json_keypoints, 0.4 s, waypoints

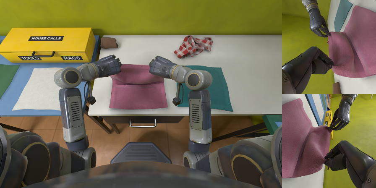R 490 -70 913, 70 4 -71, 17 96 22, 0, tips 13 37 124, 22 50 126, 2 50 127, -13 47 122, -27 49 109. L 491 118 919, 70 -3 -71, -15 97 -20, 0, tips 14 -46 123, 23 -53 127, 4 -44 123, -13 -47 122, -28 -49 109. Base. Head 0 62. Camera 97 0 1400, 47 0 -88, 0 -100 0
{"right": {"points": [406.4, -75.0, 998.6, 488.7, -80.0, 910.9, 492.1, -60.8, 915.3], "thumb": [13.1, 36.9, 124.3], "index": [21.8, 50.0, 125.6], "middle": [2.0, 50.0, 126.5], "ring": [-12.5, 46.7, 121.8], "little": [-27.3, 48.7, 109.3]}, "left": {"points": [406.6, 122.1, 1004.3, 489.0, 127.8, 916.7, 492.1, 108.4, 920.6], "thumb": [13.8, -45.8, 123.2], "index": [23.0, -53.3, 126.6], "middle": [3.6, -44.1, 123.4], "ring": [-12.6, -46.9, 121.7], "little": [-27.9, -48.8, 109.4]}, "base": [0.0, 0.0, 0.000], "head": [-0.001, 1.083]}

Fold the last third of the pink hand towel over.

{"right": {"points": [406.4, -74.9, 998.7, 488.6, -80.0, 910.9, 492.1, -60.7, 915.3], "thumb": [21.1, 78.9, 101.3], "index": [18.0, 26.5, 113.6], "middle": [5.6, 35.9, 118.5], "little": [-27.2, 48.6, 109.3]}, "left": {"points": [406.6, 122.4, 1004.0, 489.1, 128.1, 916.5, 492.2, 108.8, 920.5], "thumb": [20.7, -82.6, 100.2], "index": [17.9, -25.2, 112.2], "middle": [4.8, -37.9, 119.1], "ring": [-12.5, -46.6, 121.6], "little": [-27.7, -49.6, 109.4]}, "base": [-0.5, 0.2, 0.001], "head": [-0.001, 1.081]}
